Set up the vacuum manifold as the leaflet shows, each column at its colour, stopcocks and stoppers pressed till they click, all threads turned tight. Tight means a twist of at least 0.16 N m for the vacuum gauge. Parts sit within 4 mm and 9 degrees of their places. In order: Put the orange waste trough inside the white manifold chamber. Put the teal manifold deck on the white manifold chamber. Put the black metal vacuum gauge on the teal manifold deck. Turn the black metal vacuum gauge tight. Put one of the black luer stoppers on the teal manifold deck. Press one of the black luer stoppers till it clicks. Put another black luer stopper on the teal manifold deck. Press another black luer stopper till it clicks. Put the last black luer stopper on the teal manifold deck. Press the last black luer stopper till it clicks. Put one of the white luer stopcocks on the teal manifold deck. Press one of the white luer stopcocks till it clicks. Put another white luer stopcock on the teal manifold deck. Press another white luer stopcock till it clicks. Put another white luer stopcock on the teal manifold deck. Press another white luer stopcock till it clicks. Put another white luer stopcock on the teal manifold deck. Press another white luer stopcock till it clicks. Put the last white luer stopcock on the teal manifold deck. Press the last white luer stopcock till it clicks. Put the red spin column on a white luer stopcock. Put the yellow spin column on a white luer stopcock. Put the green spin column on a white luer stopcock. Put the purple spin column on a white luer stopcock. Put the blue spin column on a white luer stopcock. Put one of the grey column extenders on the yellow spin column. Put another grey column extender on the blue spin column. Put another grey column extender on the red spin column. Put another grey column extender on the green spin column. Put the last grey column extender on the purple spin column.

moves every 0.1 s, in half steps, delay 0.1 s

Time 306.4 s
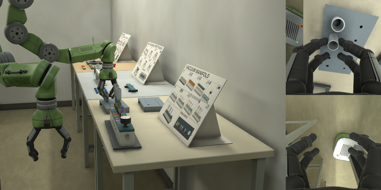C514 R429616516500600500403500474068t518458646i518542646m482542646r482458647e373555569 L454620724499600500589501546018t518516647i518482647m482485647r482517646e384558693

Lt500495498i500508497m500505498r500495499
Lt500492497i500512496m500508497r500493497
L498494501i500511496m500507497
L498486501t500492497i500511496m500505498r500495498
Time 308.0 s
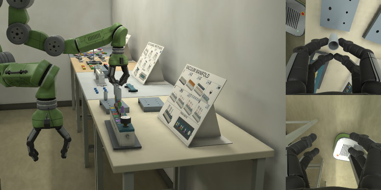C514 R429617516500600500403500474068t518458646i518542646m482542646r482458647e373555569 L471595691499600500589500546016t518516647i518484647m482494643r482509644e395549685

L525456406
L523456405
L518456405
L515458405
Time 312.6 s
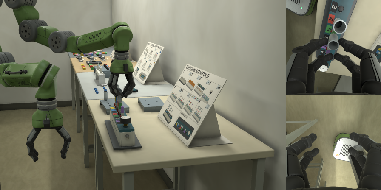C514 R429617515500600500403500474068t518458646i518542646m482542646r482458647e373555569 L479593619499600500589501546020t518518647i518482647m482493643r482510644e412541654

Lt500505500i500495500m500492501r500507501
Lm500489502r500509502
Lm500489503r500509503
Li500499500m500492502
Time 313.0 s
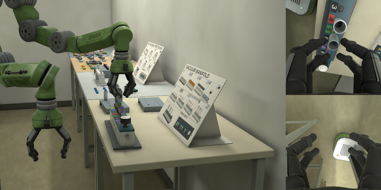C514 R429617515500600500403500474068t518458646i518542646m482542646r482458647e373555569 L479593619499600500589501546028t518522647i518478647m482484645r482517645e412541654

Lr500504501
L497488502
L497478502
L497464502
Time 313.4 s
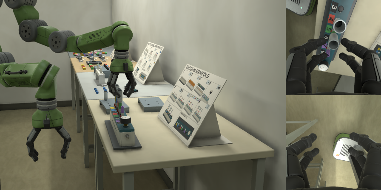C514 R429617515500600500403500474068t518458646i518542646m482542646r482458647e373555569 L479591619500600500589500546030t518523647i518477647m482479646r482522647e412541654

L497456507
L494452522m500499500
L489456544
L480470572
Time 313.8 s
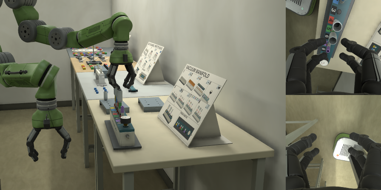C514 R429617515500600500403500474068t518458646i518542646m482542646r482458647e373555569 L479582621500600500589500546030t518523647i518477647m482478646r482522647e412538655

L475486594
L474498604
L475500606
L475502606
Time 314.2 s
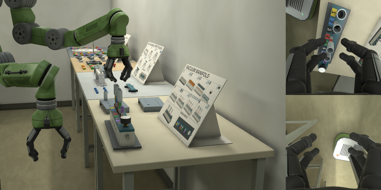C514 R429616516500600500403500474068t518458646i518542646m482542646r482458647e373555569 L474579641500600499589500546030t518523647i518477647m482478646r482522647e405539664

L474504604
L474510604
L474516604
L474524601
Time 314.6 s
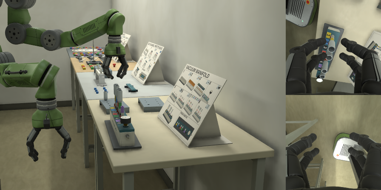C514 R429617515500600500403500474068t518458646i518542646m482542646r482458647e373555569 L469581663500600499589500546030t518523647i518477647m482478646r482522647e397541674

L473532600
L475534599
L475532599
L475532599
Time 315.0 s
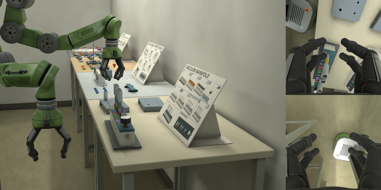C514 R429617516500600500403500474068t518458646i518542646m482542646r482458647e373555568 L463587684500600499589501546030t518523647i518477647m482478646r482522647e390545681

L475534599
L474534597
L474532597
L475532599
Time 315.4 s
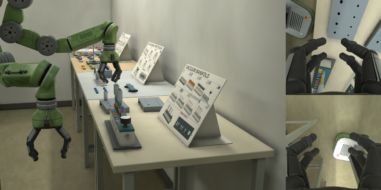C514 R429617516500600500403500474068t518458646i518542646m482542646r482458647e373555568 L458595705499600499589501546030t518523647i518477647m482478646r482522647e386549687

L477532598
L476534593
L477534586
L482538564
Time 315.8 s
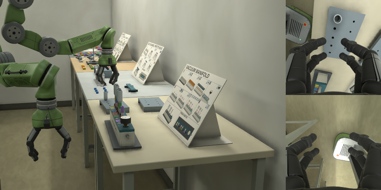C514 R429616516500600500403500474068t518458646i518542646m482542646r482458647e373555568 L453602726499600499589501546030t518523647i518477647m482478646r482522647e385551693

L490540541
L495534519
L496522505
L497508499
